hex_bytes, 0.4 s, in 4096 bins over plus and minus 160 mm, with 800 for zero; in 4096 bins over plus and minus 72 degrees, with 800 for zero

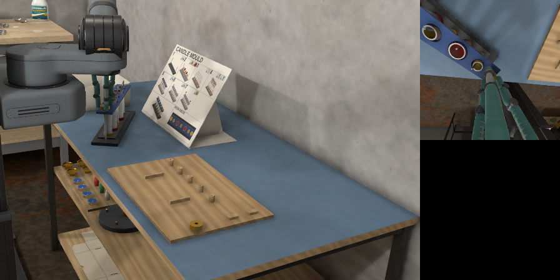R -318 551 1683, -1 100 0, 99 1 -16, 30. Base. Camera 693, 2 37 93, 100 -5 0

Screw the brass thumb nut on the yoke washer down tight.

8017FD8047F8809CF6D7C800800800
